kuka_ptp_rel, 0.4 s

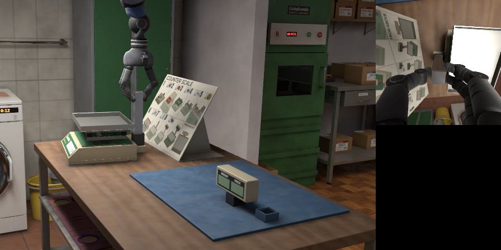R joints 100 2 -116 76 -68 17 -2, 835 129 215, -2 -1 -100, -97 22 1, 24, tips 0 -24 176, 15 22 178, -15 23 178. Torso joints 894. Base. Camera 44 -1461 493, 53 82 -21, 85 -53 3

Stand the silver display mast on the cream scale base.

PTP_REL {A1 -0.55, A2 -0.03, A3 -0.22, A4 -0.27, A5 0.29, A6 -0.36, A7 -0.16}
GRIP(8.9)
